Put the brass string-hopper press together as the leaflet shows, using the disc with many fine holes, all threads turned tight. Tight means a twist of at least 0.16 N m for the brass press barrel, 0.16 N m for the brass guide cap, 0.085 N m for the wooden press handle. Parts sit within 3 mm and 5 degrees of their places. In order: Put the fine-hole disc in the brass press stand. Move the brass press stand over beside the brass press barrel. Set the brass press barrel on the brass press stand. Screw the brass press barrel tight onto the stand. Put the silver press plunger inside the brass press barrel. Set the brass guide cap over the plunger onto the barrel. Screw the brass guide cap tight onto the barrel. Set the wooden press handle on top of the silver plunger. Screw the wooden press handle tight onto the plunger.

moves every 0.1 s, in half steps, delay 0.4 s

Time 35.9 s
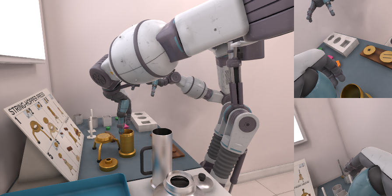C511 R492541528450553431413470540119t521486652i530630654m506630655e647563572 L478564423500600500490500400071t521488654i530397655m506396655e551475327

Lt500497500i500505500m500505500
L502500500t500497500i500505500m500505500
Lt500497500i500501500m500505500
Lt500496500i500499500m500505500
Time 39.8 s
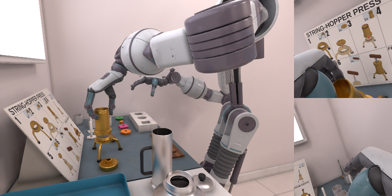C511 R492541528450553431413470540119t521486652i530630654m506630655e647563572 L455547422500600501574499567049t521477653i529406654m506409654e535487339

L502506511
L502512519
L502522519
L499522512
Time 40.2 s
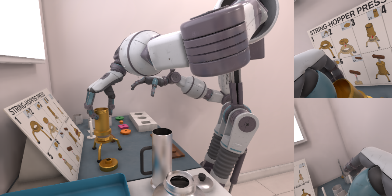C511 R492541528450553431413470540119t521486652i530630654m506630655e647563572 L455547422500600500572500569049t521477653i529406654m506409654e533489341

L501522506
L501514502501502502500
hold
L504510501500500500500
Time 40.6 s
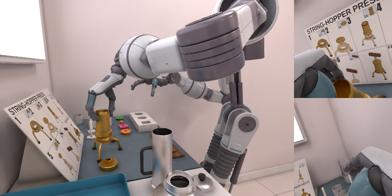C511 R492541528450553431413470540119t521486652i530630654m506630655e647563572 L455551425500600500572500569049t521477653i529406654m506409654e531492344

hold
hold
hold
L502506500
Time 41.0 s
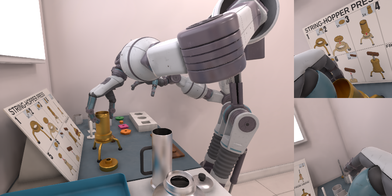C511 R492541528450553431413470540119t521486652i530630654m506630655e648563572 L454552425499600501572500569049t521477653i530406654m506409654e532492344

L500504500500496500500
L500504502498470500500
L501506502498448500500e462536544
L501506504498470500500
L498506501498508500500
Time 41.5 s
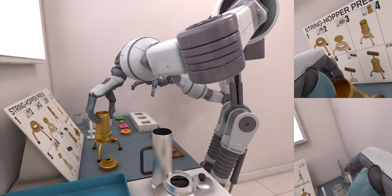C511 R492541528450553431413470540119t521486652i530630654m506630655e648563572 L454552425499600501572500569049t521477653i530406654m506409654e532493344

L500500498498534500500
L500500498498538500500
L500502498500526500500
L500502500
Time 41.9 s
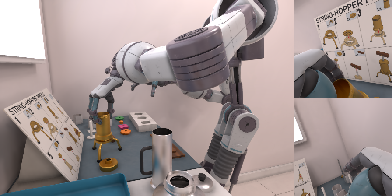C511 R492541529450553431413470540119t521486652i530630654m506630655e647564572 L454553426500600500559500581049t520477653i529406654m506409654e528496348

Lm501509498
hold
hold
L498506500500546500500t501485498i500510499m500505499
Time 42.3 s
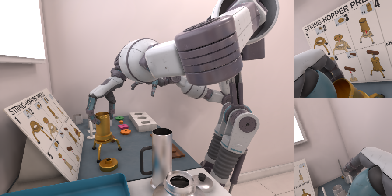C511 R492540528450553431413470540119t521486652i530630654m506630655e647563572 L454553426500600500572500569049t521477653i529406654m506409654e531493344

L498508500500592500500t499500500i500501500m499500500e561434435
L499508496500618500500t501500500i500499500m500499500e578414424
L499508498502616500500t501500500i500499500
L496504499504604501500
L498502500504592499500
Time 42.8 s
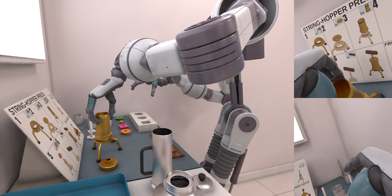C511 R492541528450553431413470540119t521486652i530630654m506630655e647563572 L454553426501600500584500555050t520477653i530406654m506409654e537487338

L498500500504584499500e526458480
L498498500504576501500
L498496500504568501500
L498498500502562499500t500498500
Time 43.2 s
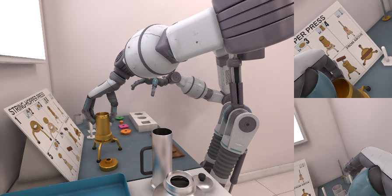C511 R492541528450553431413470540119t521486652i530630654m506630655e647563572 L454554426501600499598499483053t521479653i530404655m506407655e548475329

L498498501502562499500
L498500501502564499500i500502500m500502500
L498500501502564500500t500498499m500502499
L498500501500564498500t500497499e467510517
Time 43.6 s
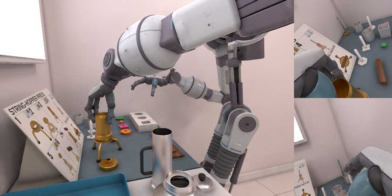C511 R492540528450553431413470540119t521486652i530630654m506630655e647563572 L454554425500600499577499437053t521479653i530404655m506407655e549471328

L500498502500570498500
L499498504500580498500e447518532
L499498504500588498500i500502500m501500500
L499498504500600498500t500494500i500504500m500501500
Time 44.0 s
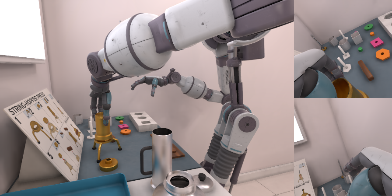C511 R492540528450553431413470540119t521486652i530630654m506630655e647563572 L454554426499600500544500410053t522479653i530405655m505408654e545473330

L501500506499612498500t500490499i500506499m500502499e411532569
L501498506499620498500i500505499
L501498506497620497500t500492500m500502500
L501498504497588497500t500496500i500501500m500501500
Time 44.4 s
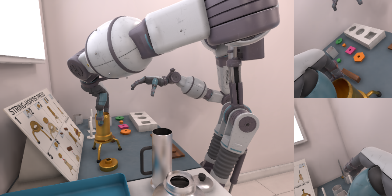C511 R492540528450553431413470540119t521486652i530630654m506630655e647563572 L454554426499600500490500401053t522479653i530405655m506408654e533478337

L501496504497544497500t500501500i500499500m500499500
L502496500
L502498500498500500500t499501500i500499500m500498500
L502500500498466500500i500498500m500498500e519490480
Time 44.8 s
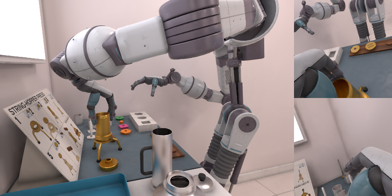C511 R492541528450553432413470540119t521486652i530630654m506630655e647564571 L454554426499600501422500438051t522479653i530406654m505409654e517482351

L500500498498422500500t500501499i500497500m500497500
L499500496500390500500t500504499i500494500m500493500
L502502492502380500500t500505499e592472420
L501500494501384502500t500504500i500497500m500495500
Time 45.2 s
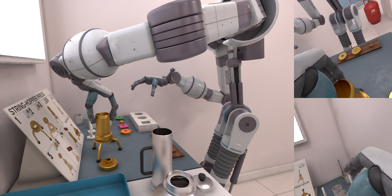C511 R492540528450553431413470540119t521486652i530630654m506630655e647563572 L454554427500600500417500445055t522482653i530405654m505407654e517482351

L501498496501392502500t500500501m500498501
L498498500503404503500
L499500498503416503500
L500500498501428502500
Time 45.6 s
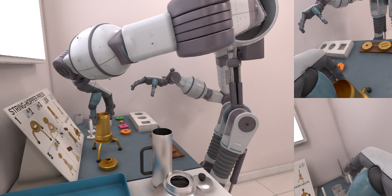C511 R492541528450553431413470540119t521486652i530630654m506630655e647563572 L454554426501600499465499406064t522485652i530400655m505401654e528479341

L503500497501434502500
L502500499501436502500
L502500499501436502500
L500500500500438502500e521508491
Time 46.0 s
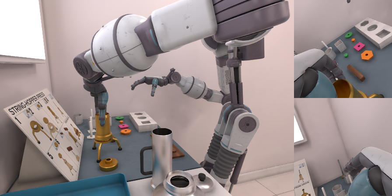C511 R492541528450553431413470540119t521486652i530630654m506630655e647563572 L453554426501600499537499407066t522485653i530399654m505399655e544472330

L500498500500438502500e517524496
L502502500500432502500e512538503
L500500500500424502500
L500500500499418504500t500499500i500501500m500501500
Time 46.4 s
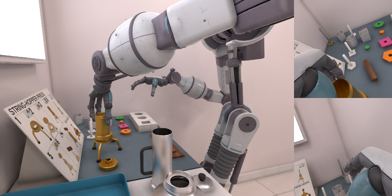C511 R492541528450553431413470540119t521486652i530630654m506630655e647563572 L454554426501600500573499431066t522485653i530399654m505399655e549471328

L500500500497408503500t500496500i500504500m500505500
L502500500498396501500t500495500i500505500
L501498502498386501500t500495500i500505500m500506500
L501498502498380501500t500496500i500504500e420594581
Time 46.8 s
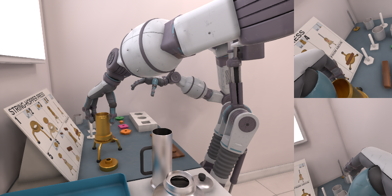C511 R492540528450553431413470540119t521486652i530630654m506630655e647563572 L454554426501600501594499466066t522485653i530399654m505399655e550476328

L501500502496408501500i500502500m500501500
L501500502494452499500t500490499i500507499m501503499
L500500498496514499500t501484497i500511498m501505498
L500502498498572500500t501486498m500504499
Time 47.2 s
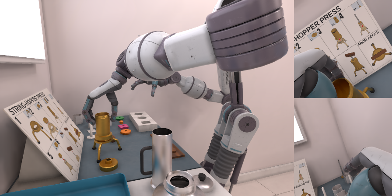C511 R492540528450553431413470540119t521486652i530630654m506630655e647563572 L454554425500600502594499533057t522481653i530403655m505404655e542488336

L499500496500606500500m500506499
L499500496500616500500t501490499i499508500m500504500e569406428
L499500498502610500500t500494499i499506500m500503500
L499500498502596500500t499496499i499505500m500502500
